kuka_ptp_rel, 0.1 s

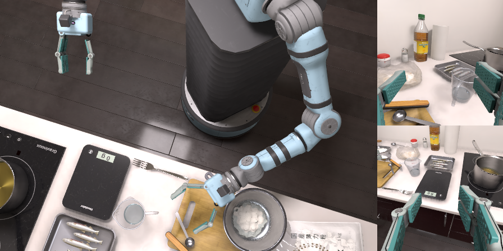R joints 52 -6 79 42 -88 140, 590 -3 275, 45 74 -50, 85 -52 0, 60. L joints -8 52 89 -83 -7 -38, 504 492 163, 99 10 -7, 11 -99 11, 104. Torso joints 397. Camera 493 493 1189, -11 -21 -97, -89 46 0

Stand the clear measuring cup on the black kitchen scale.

R: PTP_REL {A1 0.02, A2 0.01, A3 -0.08, A4 0.02, A5 0.04, A6 -0.03}
L: PTP_REL {A1 1.47, A2 -0.57, A3 -0.75, A4 0.30, A5 2.68, A6 -1.23}
